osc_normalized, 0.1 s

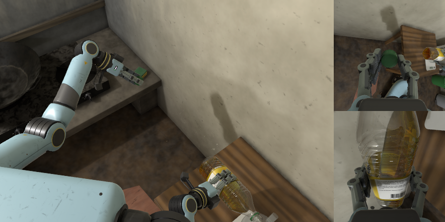R 366 -405 185, 60 -62 -50, -46 24 -85, 76. L 684 -35 327, 14 -70 -70, -69 -58 44, 35. Camera -48 -262 1146, 59 9 -80, 15 -99 -1

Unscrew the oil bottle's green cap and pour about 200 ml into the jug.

[0.004, -0.001, 0.006, 0.002, -0.003, 0.013, -0.28, 0.000, 0.000, 0.000, 0.000, 0.000, 0.000, 0.50]
